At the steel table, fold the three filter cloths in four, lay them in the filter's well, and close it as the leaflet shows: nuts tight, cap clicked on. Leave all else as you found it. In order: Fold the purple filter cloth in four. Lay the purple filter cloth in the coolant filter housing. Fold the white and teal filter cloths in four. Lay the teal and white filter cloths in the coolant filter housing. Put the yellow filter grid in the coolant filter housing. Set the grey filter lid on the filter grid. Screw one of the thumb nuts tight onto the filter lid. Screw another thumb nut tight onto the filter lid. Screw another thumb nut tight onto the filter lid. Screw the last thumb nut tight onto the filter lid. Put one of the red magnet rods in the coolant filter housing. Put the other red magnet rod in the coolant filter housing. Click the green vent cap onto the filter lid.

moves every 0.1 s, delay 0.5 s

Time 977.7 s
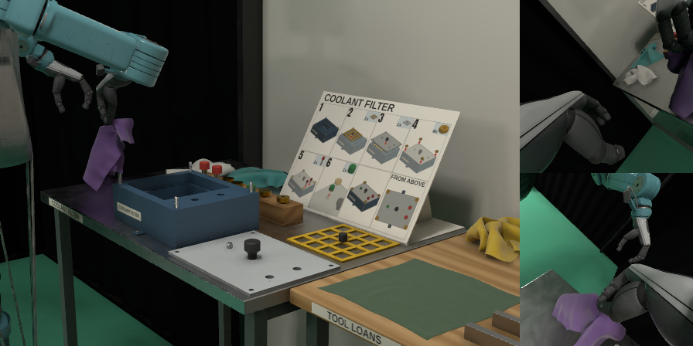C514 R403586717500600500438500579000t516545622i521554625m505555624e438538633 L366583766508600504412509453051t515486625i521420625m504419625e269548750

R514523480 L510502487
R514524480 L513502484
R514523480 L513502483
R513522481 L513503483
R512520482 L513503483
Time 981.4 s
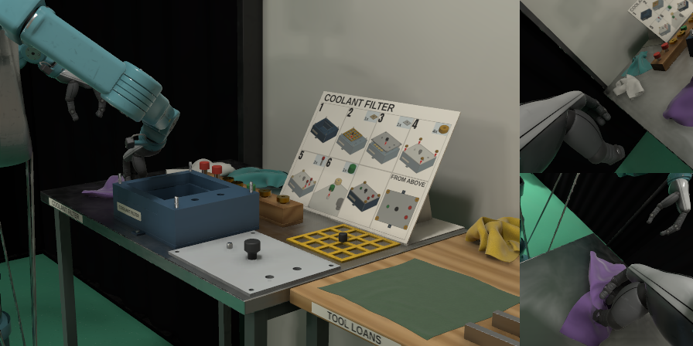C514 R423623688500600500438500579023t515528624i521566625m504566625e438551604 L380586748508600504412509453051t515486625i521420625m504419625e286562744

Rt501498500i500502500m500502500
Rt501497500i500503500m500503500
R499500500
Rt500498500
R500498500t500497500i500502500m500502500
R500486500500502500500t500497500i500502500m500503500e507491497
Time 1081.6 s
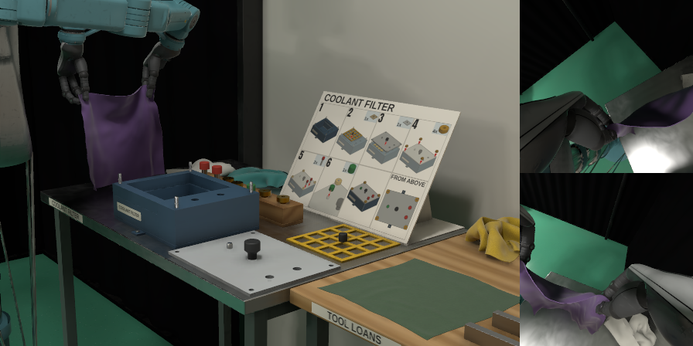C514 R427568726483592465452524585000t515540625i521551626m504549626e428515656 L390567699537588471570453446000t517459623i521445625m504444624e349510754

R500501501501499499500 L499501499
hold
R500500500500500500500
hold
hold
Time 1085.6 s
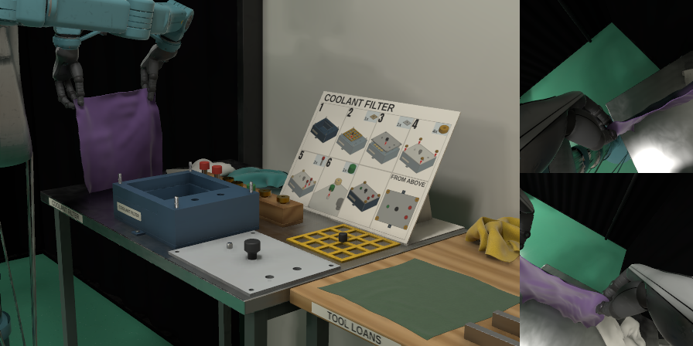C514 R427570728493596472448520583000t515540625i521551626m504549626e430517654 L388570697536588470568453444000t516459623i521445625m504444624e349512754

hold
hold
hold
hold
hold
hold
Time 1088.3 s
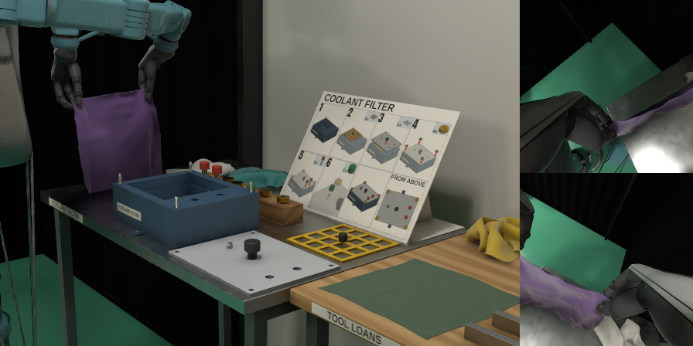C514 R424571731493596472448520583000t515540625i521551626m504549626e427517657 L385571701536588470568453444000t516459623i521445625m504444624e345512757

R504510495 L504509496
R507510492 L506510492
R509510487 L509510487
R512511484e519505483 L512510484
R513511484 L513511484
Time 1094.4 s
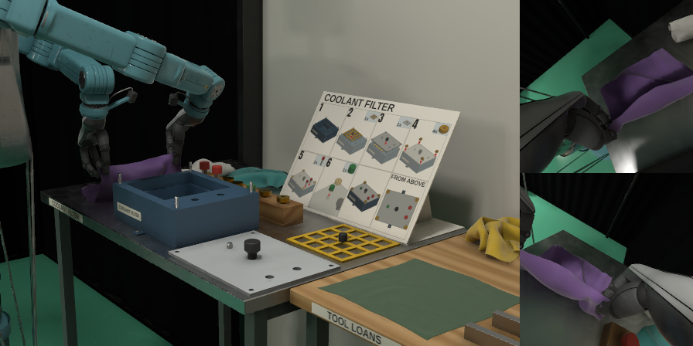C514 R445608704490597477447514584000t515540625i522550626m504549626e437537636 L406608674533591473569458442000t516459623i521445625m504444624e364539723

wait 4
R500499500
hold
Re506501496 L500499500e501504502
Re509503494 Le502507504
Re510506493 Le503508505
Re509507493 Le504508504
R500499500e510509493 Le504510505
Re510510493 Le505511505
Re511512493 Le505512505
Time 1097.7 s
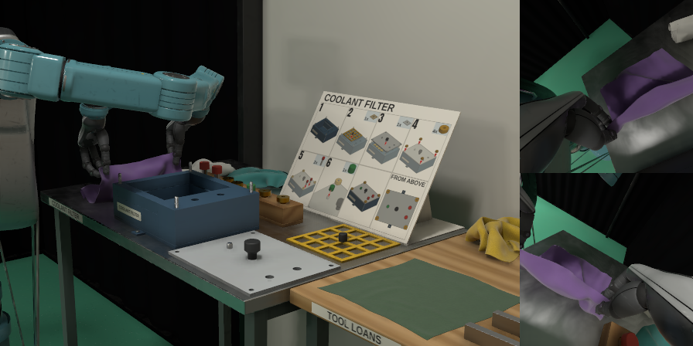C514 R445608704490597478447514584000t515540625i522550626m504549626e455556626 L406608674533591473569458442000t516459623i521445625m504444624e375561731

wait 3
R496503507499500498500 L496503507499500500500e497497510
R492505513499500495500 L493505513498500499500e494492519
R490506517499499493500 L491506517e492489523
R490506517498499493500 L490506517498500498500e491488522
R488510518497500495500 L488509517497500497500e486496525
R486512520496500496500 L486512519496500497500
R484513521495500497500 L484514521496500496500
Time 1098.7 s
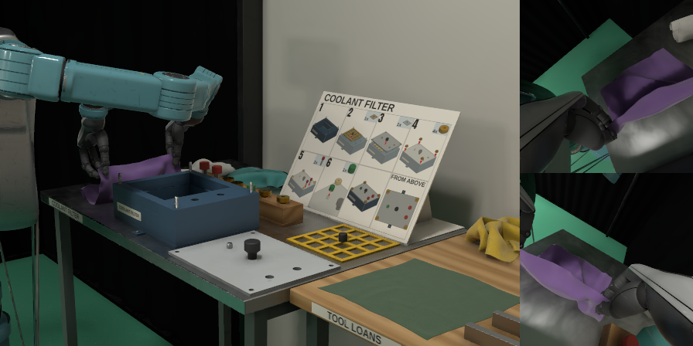C514 R444609706491597477447515584000t515540625i522550626m504549626e455556628 L405609676533590473569457442000t516459623i521445625m504444624e374561732

R484513520495500497500 L484514520496500496500
R485513518496500497500 L485513518497500497500
R487513517497500497500 L487513516498500498500
R488513516497500498500 L488513515498500498500
R489512515498500498500 L489512514498500497500
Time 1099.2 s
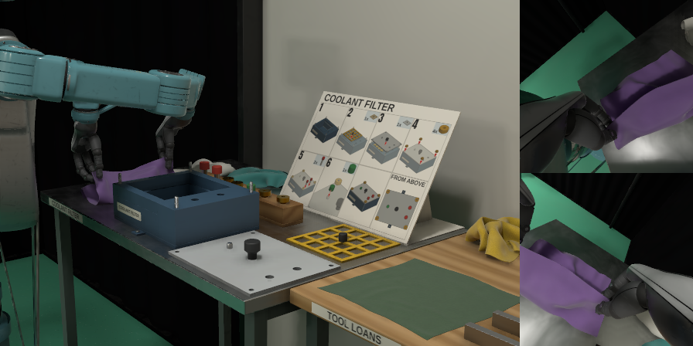C514 R438614716501596471449525582000t515540625i522550626m504549626e451556639 L399613685538587468567450445000t516459623i521445625m504444624e367558745

R493508509499500499500 L493508510
hold
L500500500
hold
hold
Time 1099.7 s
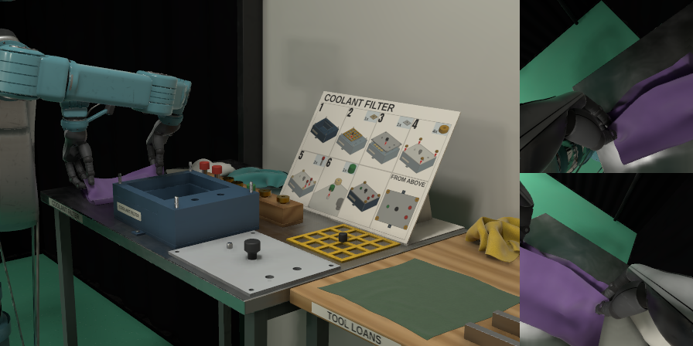C514 R431620725505593464450533580000t515540625i522550626m504549626e442558653 L392620694543583464564444447000t516459623i521445625m504444624e355562757

hold
R500500500
hold
hold
hold
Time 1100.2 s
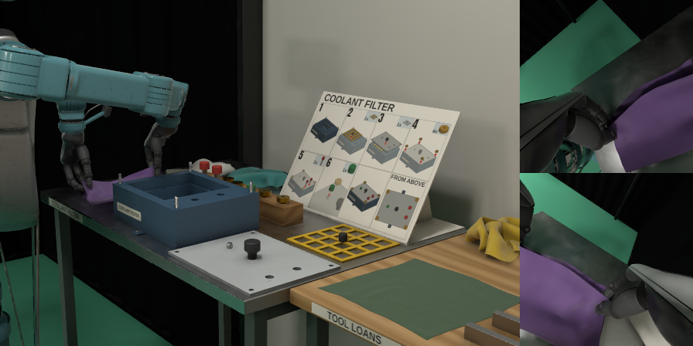C514 R430622726506593464450534580000t515540625i522550626m504549626e439559655 L391622696544582463563443448000t516459623i521445625m504444624e351563759

hold
hold
hold
hold
hold
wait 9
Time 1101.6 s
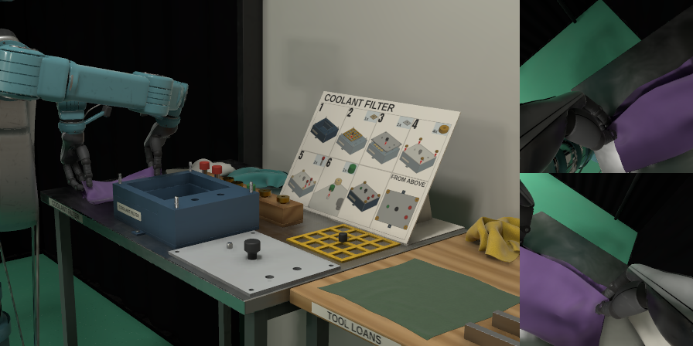C514 R430622726506593464450534580000t515540625i522550626m504549626e439559655 L391622696544582463563443448000t516459623i521445625m504444624e351563759

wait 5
R499502502499500499500 L499502501
R498503504498500499500 L498504503
R497504504498500499500 L497504504
R496504504498500499500 L497504504t500488495
R498503502t501514495i498492497m501497498 Lt500492497i499507498m501501500
Rt501504498i499503500m500504499 Lt499500500i500501500m501499501
Rt500496499i499510501m500509499 Lt499505501i500497500m500498501
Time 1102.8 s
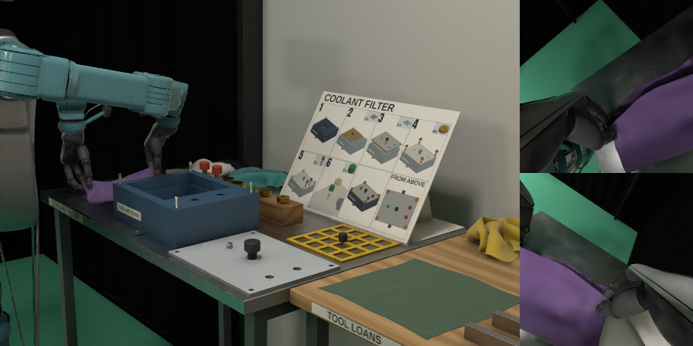C514 R430622726506593464450535580000t515540625i522550626m504549626e439559656 L390622696544582463563443448000t516459623i521445625m504444624e351563759

Rt500495499i500509500m500509500 Lt499506501i500496500m500498501
Rt501495499i500510499m500507500 Li500496500
Rt500497500i500505498m500503500 Li500498500
Rt500499500i500502499
Rt500497500i500502500m500503500 Lt500503500i500497500m500497500
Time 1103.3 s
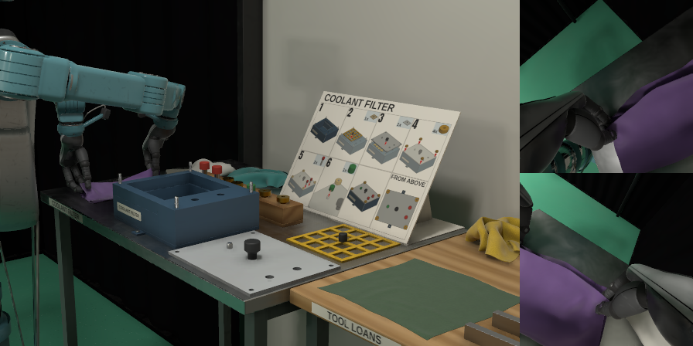C514 R428623728508592461451537579000t515540625i522550626m504549626e436559659 L389623697544582463563443448000t516459623i521445625m504444624e350564760

Rt500497500i500503500 Lt500504500i500496500m500496500
Rm500503500
hold
Rt500497500i500502500m500503500 Lt500502500i500498500m500497500
Rt500496500i500504500m500504500 Lt500504500i500496500m500495500
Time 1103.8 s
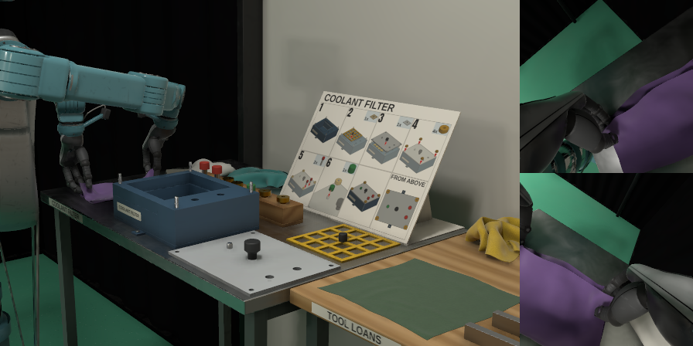C514 R428623728508592461451537579010t515534624i521560625m504559625e436559659 L389623697544582463563443448008t515465624i521442625m504442625e350564760

Lm500496500
hold
hold
hold
R499500501 L499500501
R497498504 L497498504
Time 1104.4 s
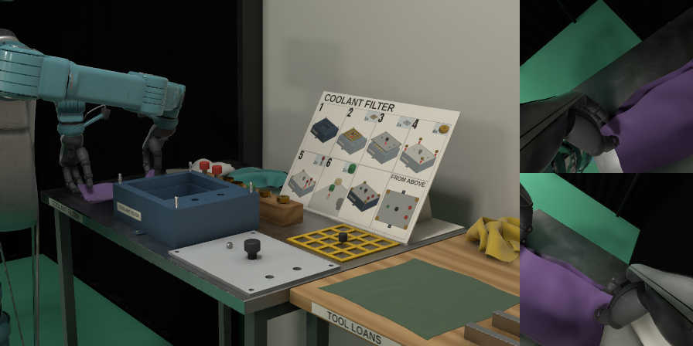C514 R428623728508592461451537579019t515530624i521564625m504564625e436559659 L389623697544582463563443448019t515470624i521436625m504436625e350564760

R494496508501500500500 L494496508
R492495510502500501500 L493496510
R492496510 L492496510
R493496509501500501500 L492496509
R493495509502499501500t501498500i500501500m500501500 L493495509t501501500i500499500m500499500
R495491507503500502500e500493501 L495491508501500501500
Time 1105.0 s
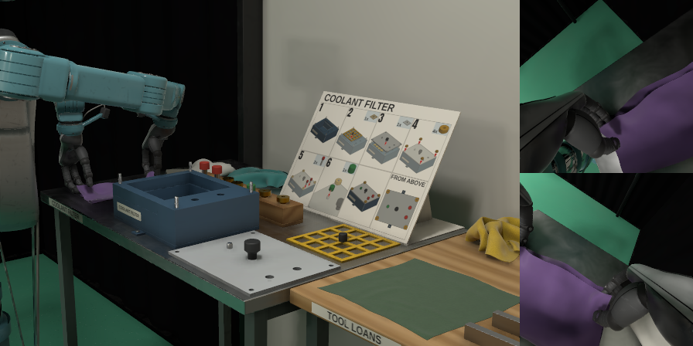C514 R428623729507592461451537579023t515528624i521566625m504566625e435559660 L389623698544582463563443448023t514473624i521434625m504434625e349564761

R496486505505500503500i500502500m500502500 L497487505502500503500t500502500i500498500m500498500
R498484503506500503500 L498484503502500503500t500502500
R499485502505500503500t500498500i500502500m500502500 L498484503502500503500t500502500i500498500m500498500
R498484503505500503500 L497484504503500503500t500502500
R498485503505500503500 L498485503503500503500
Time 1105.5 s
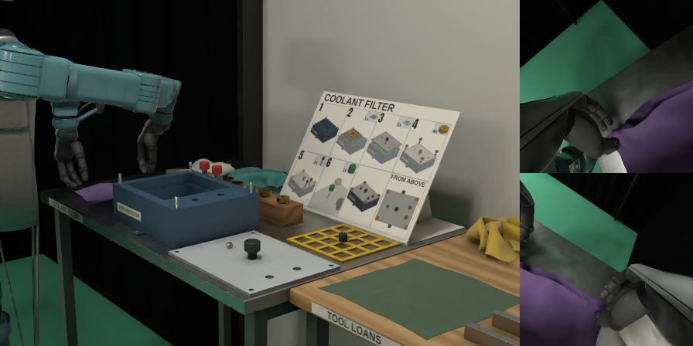C514 R423620734506593464450534580024t515527624i521567625m504566625e431558663 L384620703544582463563443448024t515473624i521433625m504433625e343562765

R498491501 L499491501
R500497500501500501500
hold
hold
L500497504500493501500i500499500m500499500
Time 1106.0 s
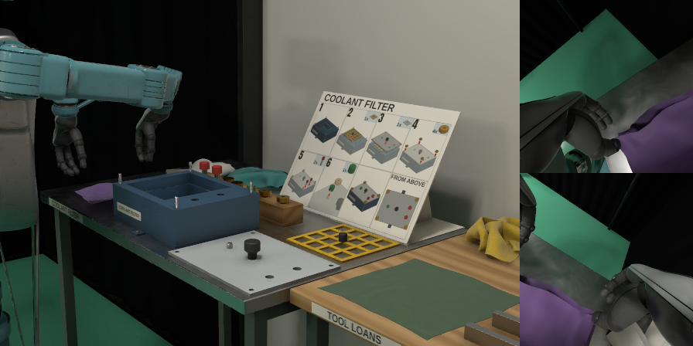C514 R422613736501596472448524582029t515525624i521569625m504569625e436555660 L383613705540585467566448446029t515475624i521431625m504431625e344556765

R500500499 L501494508500486502500t500501500
L501492509501483503500i500499500m500499500
R501499499 L501492509501483503500t500502500i500499500m500499500
R501499498 L501492509501483502500i500499500m500499500
R501499499 L501493509500483502500t500502500i500498500m500498500
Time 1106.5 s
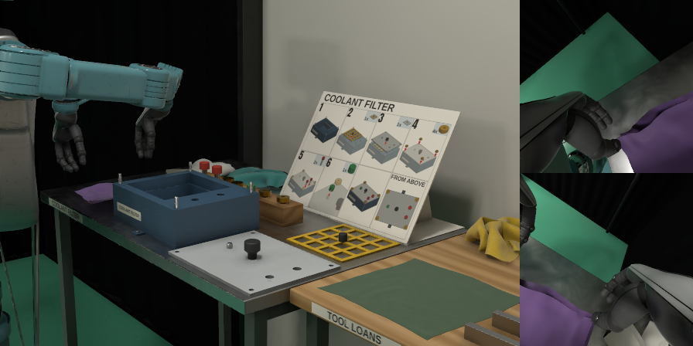C514 R422611736499597475448521583030t515525624i521569625m504569625e437555659 L383611706539587468567450445030t515476624i521431625m504431625e345554765

R501499499 L501493509500483503500
L501493509501483503500
R501499499 L501493509501483503500
R501499499 L501493509501483502500t500501500i500499500m500499500
R501499499 L502492509501483502500
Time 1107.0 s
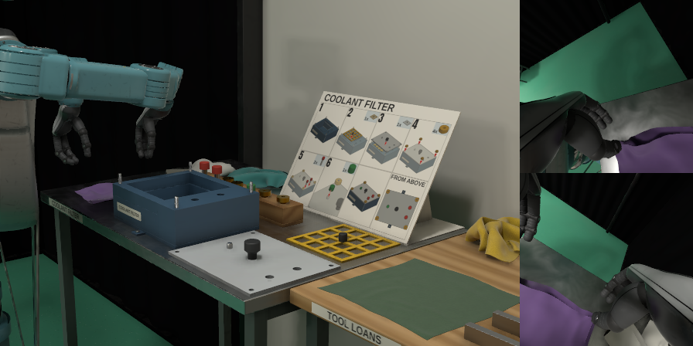C514 R422610736499597475448521583030t515525624i521569625m504569625e437555658 L383606711543589482583454468033t515477624i521429625m504429625e344553766

R501500499 L502492509500483502500t500502500i500499500m500499500
R501500498 L502493509500483503500i500499500m500499500
R501500499 L502493509501483503500i500499500m500499500
R501499499 L501492508501484502500i500499500m500499500
R501499499t500499500i500501500m500501500 L501493509500483502500t501501500i500499500m500499500
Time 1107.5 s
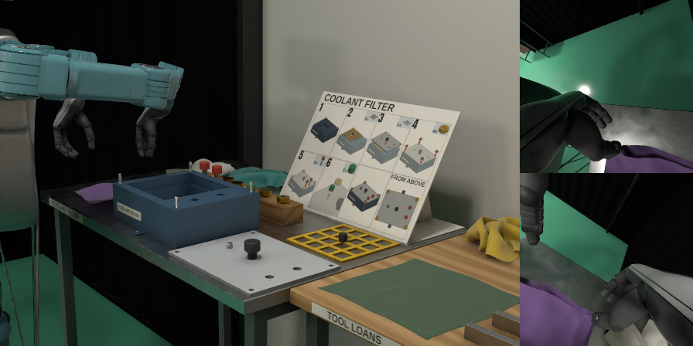C514 R423610735499597475448521583030t515525624i521569625m504569625e438555658 L384603717542591496591458496036t515478624i521428625m504427625e342551767

R500499496501504500500 L503494510499482502500e495494503
R500499494502508500500t500498500i500502500m500502500 L504495510498482502500t500501500i500499500m500499500
R501499492502510500500 L504495510498482502500t500501500
R500499493502510500500t500498500i500502500m500502500 L504495510498482502500t500501500i500499500m500499500
R499499493502510499500 L504495511498481502500
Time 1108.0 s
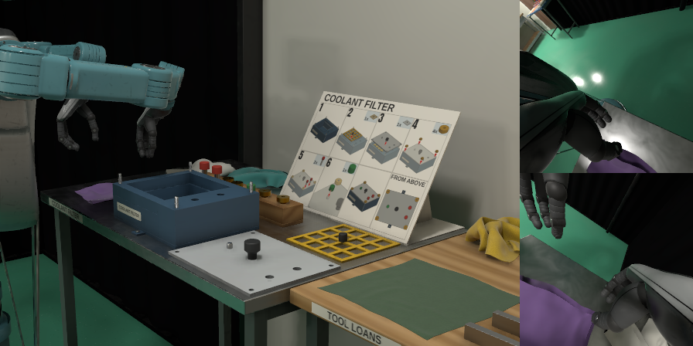C514 R423609735499597475448521583030t515525624i521569625m504569625e438555657 L384599722537593509589462524039t515480624i521426625m504426625e341549768

R499499493502509499500t500498500i500502500m500502500 L504495511497481501500t500501500m500499500
R500499493502509499500t500498500 L504496511497482501500
R500499493502510500500t500498500m500502500e508495488 L504496511498482502500t500501500i500499500
R500499493501510500500t500498500i500501500 L504495511498481502500t500501500
R500499493502510499500t500498500i500502500m500502500 L504495511498481501500t500501500m500499500
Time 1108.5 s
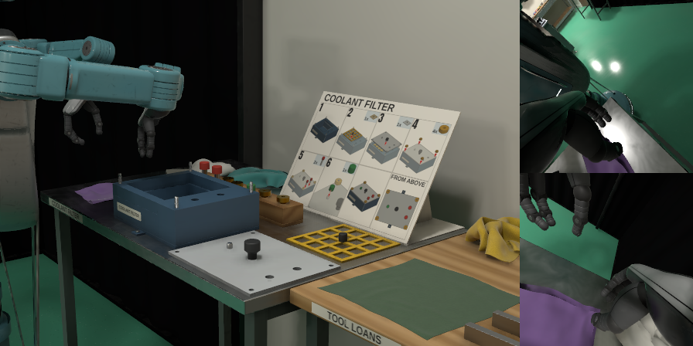C514 R423609731496598479461518590034t515523624i521572625m504571625e444555651 L386596728528594517577467554041t515481624i521425625m504425625e338547770

R500500493502510499500 L503496511497482501500t500501500
R500499493502509500500 L504496510498483501500
R500500496501505500500 L503497507499489501500
hold
hold
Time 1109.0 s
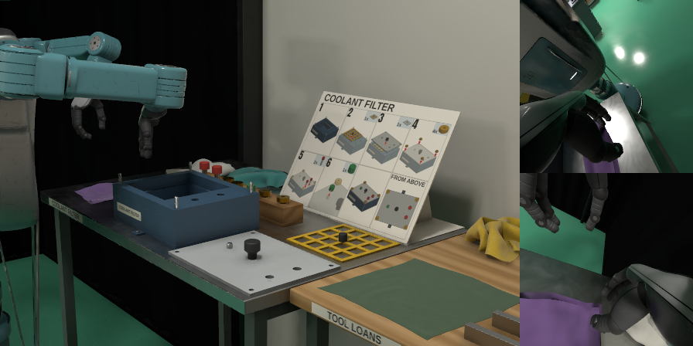C514 R423608728494598483478516596039t515520624i521574625m504574625e448553644 L388593734519596521554472579043t515482624i521424625m504424626e333547772

R500500500
R500500499500501500500t500498500i500501500m500501500 L500499500500499500500t500501500i500499500
R500499497501504500500 L501498504499492501500
R500499494502508499500i500501500m500502500 L503496509498485501500m500499500e494496502
R499499493502510499500 L504496512497482502500e492495503
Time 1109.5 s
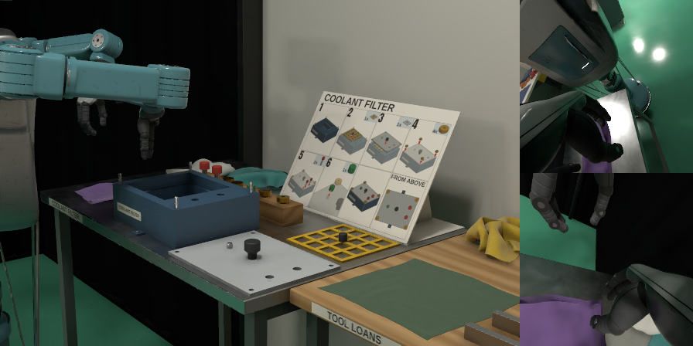C514 R423608726493599486488513598041t515519624i521575625m504575625e451553640 L389592737513597522538475589044t515483624i521424625m504423626e330547773

R499500493502510499500t501499500i500501500 L504495512497481502500t500501500i500499500
R499501494501510499500 L504495511497481502500
R498503494501511499500t500499500 L504495512498482501500m500499500
R496504493501512499500t500499500 L504496512498482501500
R496504493501512498500t500499500i500501500m500501500 L504496511498481501500
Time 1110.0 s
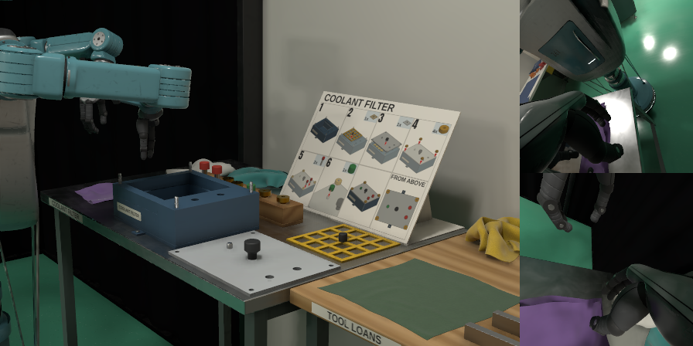C514 R423608724493599488496512599044t515518624i521576625m504576625e452553638 L389591740509597522525477594045t515483624i521423625m504423626e329546773

R496504494501511498500 L505497510498481500500
R496504494501511499500t500499500 L505499510498482499500
R497504494501511499500e499501501 L505500509498482498500
R497504494501512498500t500499500i500501500 L505500509499481498500
R496504494501512498500 L505500509499481498500
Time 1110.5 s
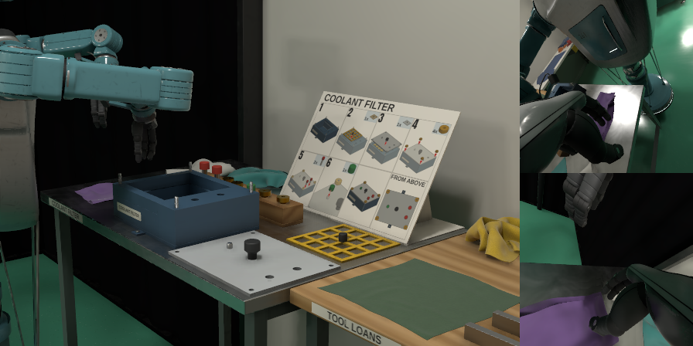C514 R422609721493599492517509598045t515517624i521577625m504577625e453554635 L391588746499598518492482598047t515484624i521422625m504422626e325545774

R496505494500511498500t500499500m500501500 L505500509498482498500
R497505494500511498500 L505500509498482498500e488497502
R496504494501512498500t500499500i500501500 L505500509499481498500
R496504493501512498500 L505500508499481498500
R496504494501511498500t500499500m500501500 L505500508498482498500
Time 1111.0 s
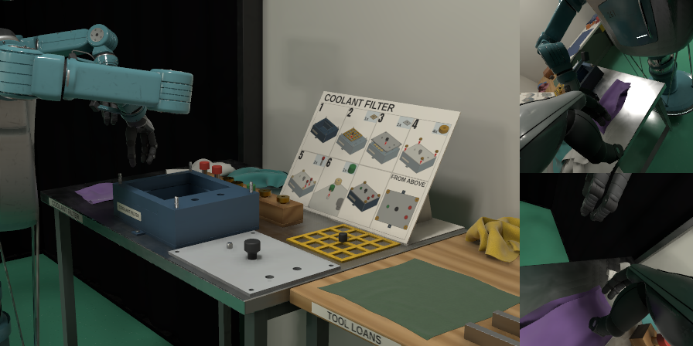C514 R420611718495600496538506592047t515516624i521578625m504578625e453555635 L393588751495599514458485590047t515484624i521422625m504421626e320545775

R496504494501511499500 L506500509498482498500
R497504494501512499500t500499500i500501500 L506500509499481498500
R497504494501512498500e495503507 L505500509499481498500
R496504494500511498500t500499500m501501500 L504500509498482498500
R496504494500511498500 L504500509498482498500
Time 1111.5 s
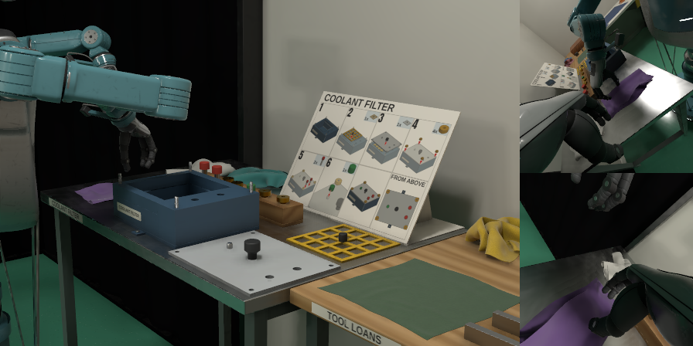C514 R418614714497600498557503582049t515515624i521579625m504579625e451559637 L396588755495599509430490570047t515484624i521422625m504421626e314545776

R497506494501511498500 L505501509499481498500
R498507497501507499500 L506500508499481498500
R499509499 L505500508498482498500
R500510500 L505500509498482498500
R500509500 L504500509499482498500
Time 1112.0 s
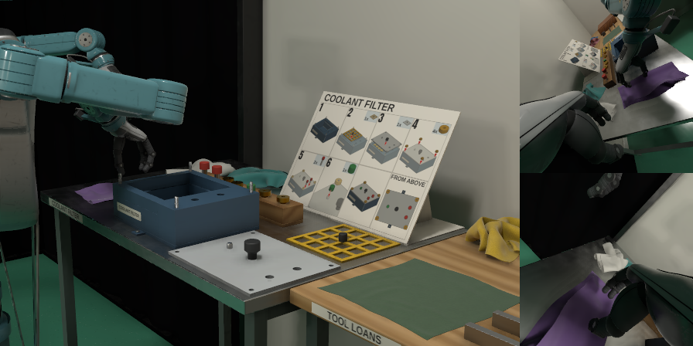C514 R417616711500600500573500568051t515514624i521580625m504580625e449561640 L399588760496600504410494543047t515484624i521422625m504421626e310545776

R500506500 L503500505500489498500
hold
R500500500 L500500500
L500500500500500500500
hold
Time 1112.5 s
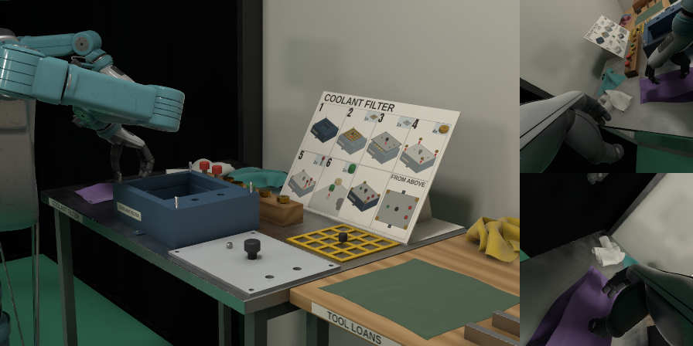C514 R416620710501600501579498562052t515514624i521580625m505580625e447565641 L402588765498600500400498509047t515484624i521422625m504421626e307545776

R500501500
R500508499
R499515498
R500514499
R500509500
R500506500
R500505500
R500503500
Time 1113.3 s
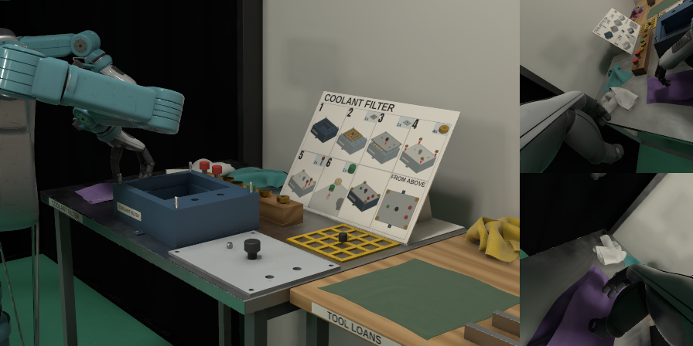C514 R416622710501600501579498562052t515514624i521580625m505580625e446567641 L402588765500600500400500503047t515484624i521422625m504421626e307545776

hold
R500503499499500499500t500502500i500498500m500497500
Rt501507500i500496500m500498500e500497502
Rt501514498i500492499m500496499
R500503500500500500500t501519498i499489499m500494499
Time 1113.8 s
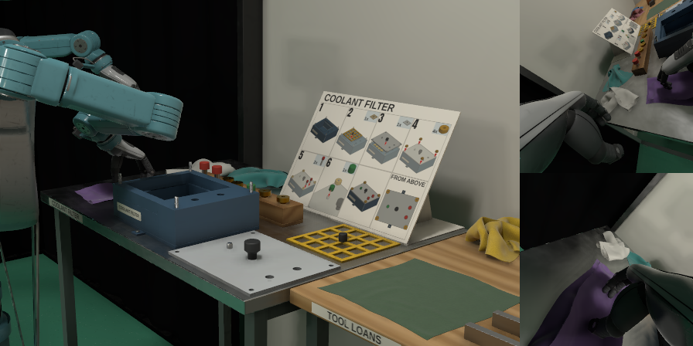C514 R416627710501600501579498562052t515513624i521580625m505580625e445569641 L402588765500600500400500503047t515484624i521422625m504421626e307545776

Rt501514498
Rt501510499i500493500m500494500
Rt500502500i500497500m500496500
Rt500499501
Rt499497501m500498500
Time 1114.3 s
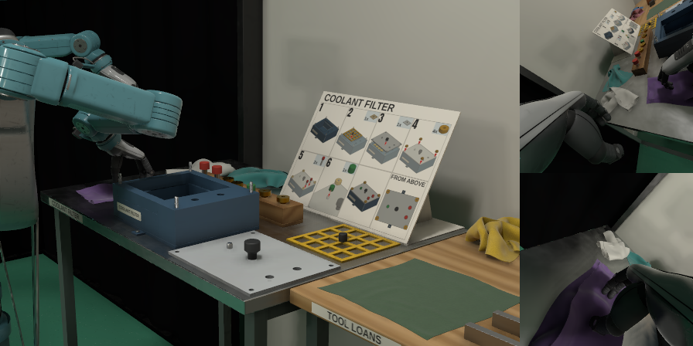C514 R416627710501600500579499562040t515521623i521574625m505577625e445568641 L402588765500600500400500503047t515484624i521422625m504421626e307545776

Rt499496501i500502500m500499500
Rt499492502i500504501m500501501
Rt499490502i500506501m500503501
Rt500490502
Rt500490501i501504500
Rt500491501i501503501
Rt500492501i500501500m499501500
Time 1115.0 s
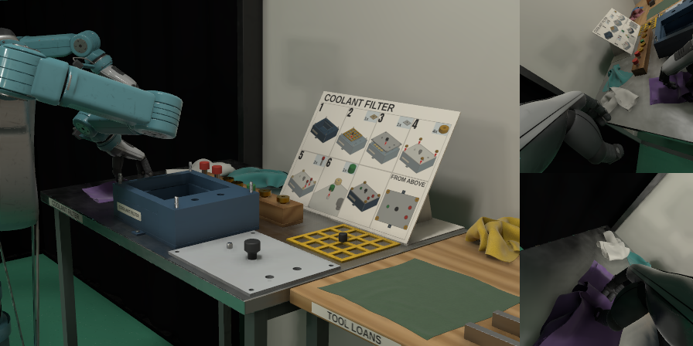C514 R416627710502600501579498562022t516531623i521567624m505570624e445569641 L402588765500600500400500503047t515484624i521422625m504421626e307545776

Rt500498501i500498500m499498500
Rt500504500m500499500
Rt501512498i500494499m500496499
Rt502518496i500490498m500495499
Rt502518496i499490498m500494499
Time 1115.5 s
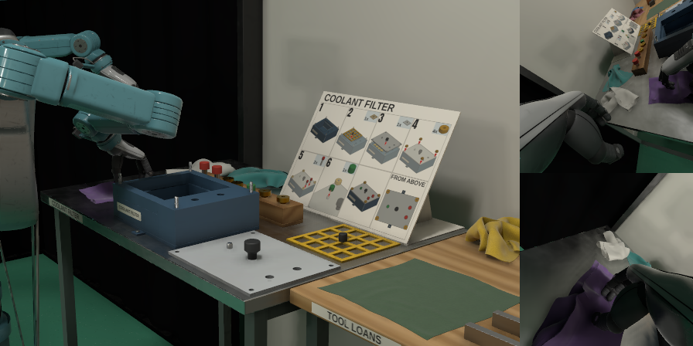C514 R416627710501600501579498562034t515524624i521573625m505572625e445568641 L402588765500600500400500503047t515484624i521422625m504421626e307545776

Rt501513497i499491498m500495499
Rm500495499
Rt500501500i500498500m500497500
Rt500502500i500497500m500497500
Rt500501500
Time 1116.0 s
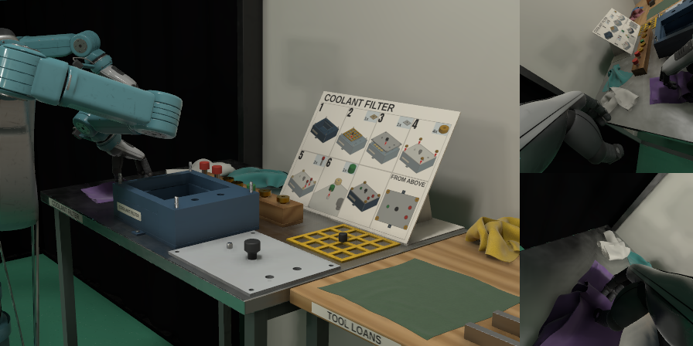C514 R415627710501600500579499562023t516530623i521568624m504569624e445569641 L402588765500600500400500503047t515484624i521422625m504421626e307545776

Rt500505499i500495499m500496500
Rt500506498i500495499
Rt500507498i500494499m500496500
Rm500496499
Rt501508498i500493498
Rt501509497m500496499
R500502500i500493498
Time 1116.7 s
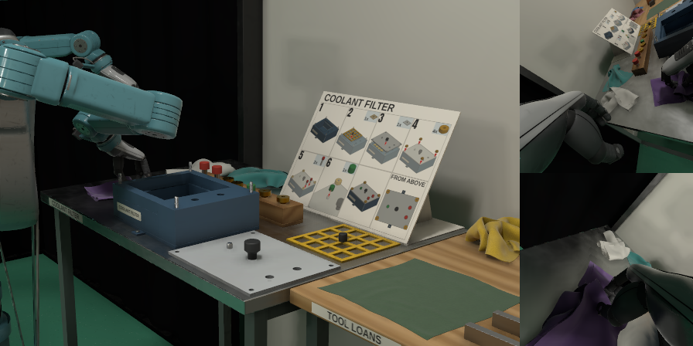C514 R416628710502600501579498562003t516542621i520559623m504561624e445569641 L402588765500600500400500503047t515484624i521422625m504421626e307545776

Ri500492498m501496499
hold
Rt500510496i500492497
Rm500495498
hold
Ri499492497
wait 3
R500501499
R500500499
R500499500
hold
hold
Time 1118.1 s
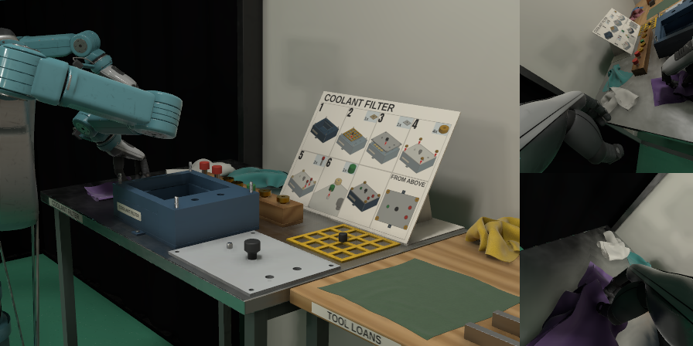C514 R416627710502600501578498562001t516542622i520558624m504558624e445569641 L402588765500600500400500503047t515484624i521422625m504421626e307545776

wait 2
R500497500
R500495500
R501492500m500496499
R501490500
R500488500
R499488500i500491497
R500488500
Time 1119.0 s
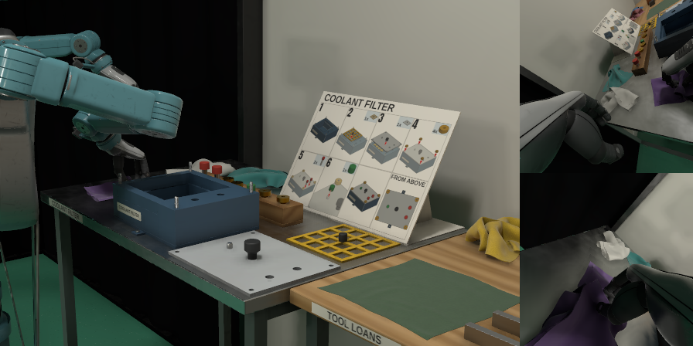C514 R415627710501600500579499562001t516542622i520558624m504558624e445568641 L402588765500600500400500503047t515484624i521422625m504421626e307545776

R500489500
R500494500
R500498500t500511496
hold
hold
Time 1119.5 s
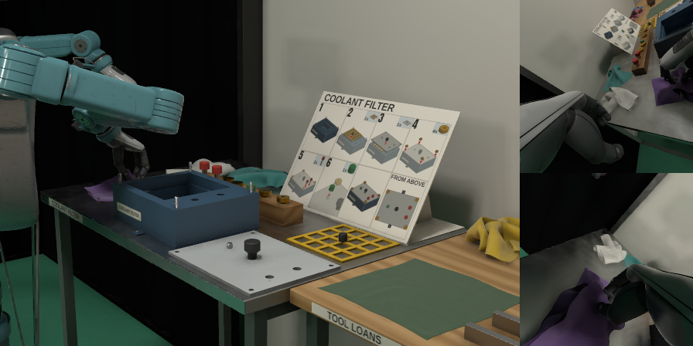C514 R416621710501600501578499562001t516542622i520558624m504558625e446566641 L402588765500600500400500503047t515484624i521422625m504421626e307545776

R500492500500499500500m500495498
R500485499500497500500
R500482498499497501500e506486498
R500482498499497501500
R500481498499497501500
R500482498499496500500
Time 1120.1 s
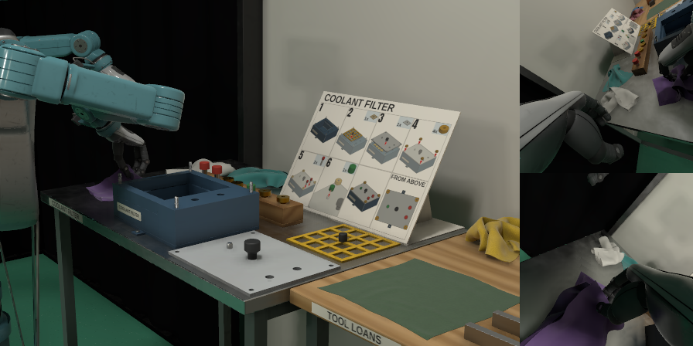C514 R416618710501600500579499562001t517542622i521558624m504558625e447565642 L402588765500600500400500503047t515484624i521422625m504421626e307545776

R501483497500495500500
R502484495500494500500
R502484494500494500500
R501483495500494500500
R501484495500494501500
